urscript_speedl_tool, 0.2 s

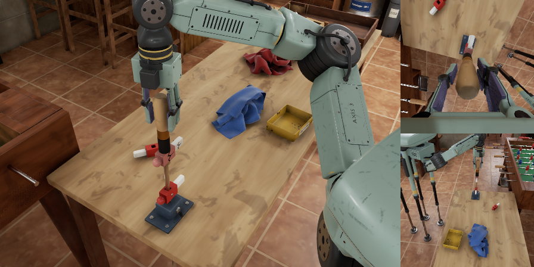R -83 477 628, 0 100 0, 95 0 -31, 43. Base. Camera 806, 0 64 77, 100 0 0

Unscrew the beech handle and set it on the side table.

speedl(in_tool([0.001, -0.001, 0.001, 0.00, -0.01, 1.96]), a=5)
rq_move(164)
set_base([0.000, 0.000, 0.00])
